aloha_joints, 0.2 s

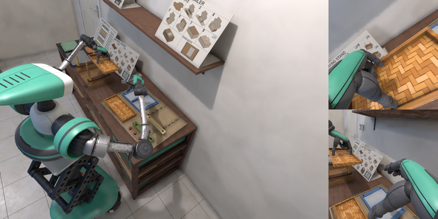R joints 64 51 -45 111 -100 47 -150, 531 -55 393, 11 64 -77, 84 36 41, 96, tips 15 -12 123, 21 106 124, 4 106 125, -13 107 122, -28 104 102. L joints 69 36 -21 67 52 -88 -8, 641 340 335, -2 -6 -100, -97 25 0, 60, tips 15 8 124, 15 -90 126, 6 -44 74, -10 -40 66, -21 -39 60. Torso joints 299. Base. Camera -177 -736 1191, 61 33 -72, 59 -80 12
[1.207, 0.625, -0.365, 1.168, 0.903, -1.543, -0.134, 0.63, 0.015, 0.008, 0.124, 0.015, -0.090, 0.126, 0.006, -0.044, 0.074, -0.010, -0.040, 0.066, -0.021, -0.039, 0.060, 1.110, 0.888, -0.778, 1.929, -1.743, 0.815, -2.612, 1.00, 0.015, -0.012, 0.123, 0.021, 0.106, 0.124, 0.004, 0.106, 0.125, -0.013, 0.107, 0.122, -0.028, 0.104, 0.102, 0.299, 0.000, 0.000, 0.000]

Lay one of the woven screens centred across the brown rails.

[1.294, 0.623, -0.360, 0.966, 0.913, -1.503, -0.283, 0.92, 0.018, 0.026, 0.117, 0.015, -0.110, 0.121, 0.006, -0.043, 0.074, -0.010, -0.040, 0.066, -0.021, -0.039, 0.060, 1.109, 0.889, -0.777, 1.929, -1.740, 0.815, -2.613, 1.00, 0.015, -0.012, 0.123, 0.021, 0.106, 0.124, 0.004, 0.106, 0.125, -0.013, 0.107, 0.122, -0.028, 0.104, 0.102, 0.299, 0.000, 0.000, 0.000]
